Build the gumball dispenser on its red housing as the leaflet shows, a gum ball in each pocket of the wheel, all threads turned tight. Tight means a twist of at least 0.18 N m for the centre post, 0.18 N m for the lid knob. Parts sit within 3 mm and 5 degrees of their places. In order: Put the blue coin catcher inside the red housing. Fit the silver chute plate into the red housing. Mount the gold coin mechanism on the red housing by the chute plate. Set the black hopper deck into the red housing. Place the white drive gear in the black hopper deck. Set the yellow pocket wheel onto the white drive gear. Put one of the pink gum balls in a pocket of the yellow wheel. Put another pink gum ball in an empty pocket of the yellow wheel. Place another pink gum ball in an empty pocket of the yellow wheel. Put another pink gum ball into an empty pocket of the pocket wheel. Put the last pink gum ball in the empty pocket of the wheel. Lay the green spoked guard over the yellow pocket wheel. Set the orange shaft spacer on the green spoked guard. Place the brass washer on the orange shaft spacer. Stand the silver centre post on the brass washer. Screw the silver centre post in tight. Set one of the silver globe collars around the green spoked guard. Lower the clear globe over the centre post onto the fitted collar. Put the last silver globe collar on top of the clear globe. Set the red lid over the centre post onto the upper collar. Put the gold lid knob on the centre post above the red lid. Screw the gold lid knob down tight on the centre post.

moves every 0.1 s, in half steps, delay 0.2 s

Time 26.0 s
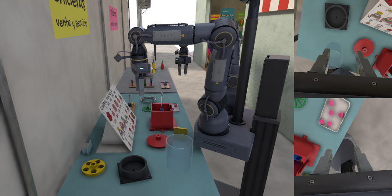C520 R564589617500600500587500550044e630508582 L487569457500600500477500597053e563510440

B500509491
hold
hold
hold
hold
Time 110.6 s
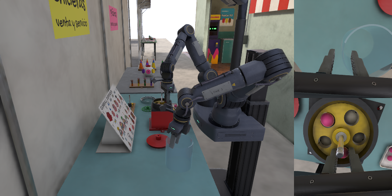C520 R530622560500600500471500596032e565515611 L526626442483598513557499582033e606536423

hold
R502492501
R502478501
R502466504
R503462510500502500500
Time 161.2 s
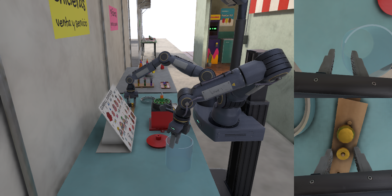C520 R464657631500600500597500526042e532561629 L526626442483598513557499582033e606535423

R502500501499500502460
hold
R500500500500500500466
hold
hold
hold
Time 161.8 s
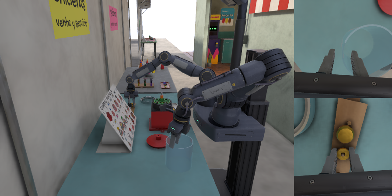C520 R464657631500600500597500526023e532561629 L526626442483598513557499582033e606535423

hold
R503502500
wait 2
R502484501
R503464500
R507442490500498500500
R516428482500496500500
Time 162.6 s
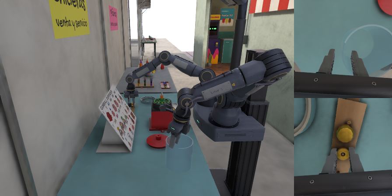C520 R464654631500600500597500526023e533558629 L526626442483598513557499582033e606535423

R529416464500492500500
R541412448500490500500e545424493
R551416438500490500500
R556424432498490499500
R559430427498490499500
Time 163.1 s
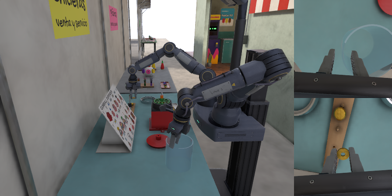C520 R472633621499600501595500532023e543540627 L526626442483598513557499582033e606536423

R560438425498488499500
R564440420500488500500
R564446420501488498500
R565448419500488497500
R565450419498488499500
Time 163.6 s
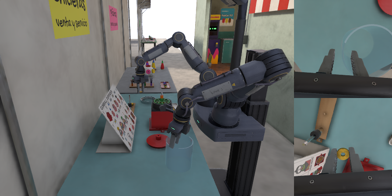C520 R488615600499600501591500542023e556524621 L526626442483598513557499582033e606536424

R566454417500490500500
R566458417500490500500
R569462414498488499500
R569466414498490499500e527482487
R566474417498492499500
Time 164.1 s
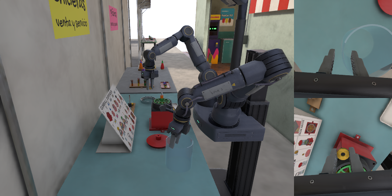C520 R506603578500600500586500552023e567515616 L526626442483598513557499582033e606536424

R565480419500492500500
R553494435500492500500
R538510451
R521522475498498499500
R507528490
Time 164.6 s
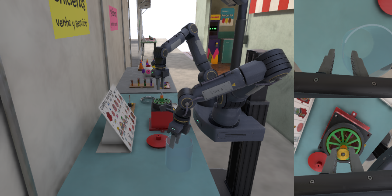C520 R520600559500600500582500557023e570513612 L526626442483598513557499582033e606536423

R501520498
hold
hold
hold
R502504501
R502508501
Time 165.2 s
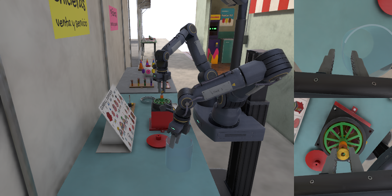C520 R521603558500600500582500557023e569513611 L526626442483598513557499582033e606536423

R502512501
R502512501
hold
hold
hold
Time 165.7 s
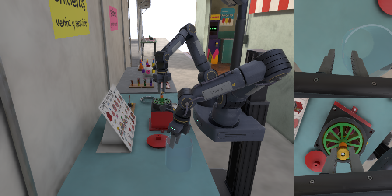C520 R521605558500600500582500557023e568513611 L526626442483598513557499582033e606536423

R502510501
R502518501
R502520501
R502518501500500500513
hold
R502512501
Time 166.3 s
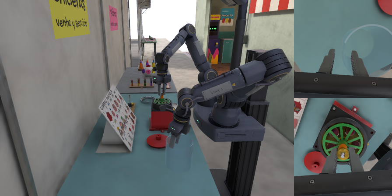C520 R521608558500600500582500557023e567514611 L526626442483598513557499582033e606535423

hold
hold
hold
R500498500
R500482500
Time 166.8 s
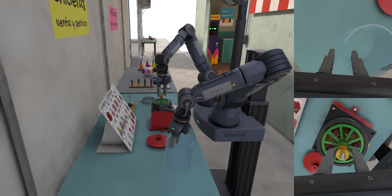C520 R521609558500600500582500557036e566514610 L526626442483598513557499582033e606536423

R502466501
R502462501500498500500
R499466502500496500500
R488468509500488500500
R480472517500480500500
